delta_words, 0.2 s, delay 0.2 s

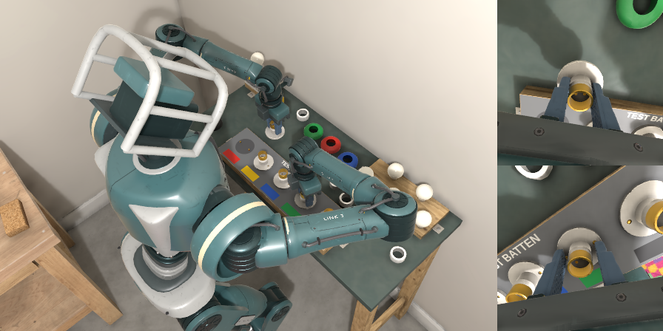R 37 1141 703, 1 100 0, 34 0 -94, 40. L -42 1126 953, 1 100 0, 60 0 -80, 27. Base. Camera 1195, -9 81 58, 99 11 0

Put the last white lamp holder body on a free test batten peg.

R right 12 up 40 away 13 cw 4 tipright 1 L left 82 up 14 near 34 cw 6 close 6 B500500500
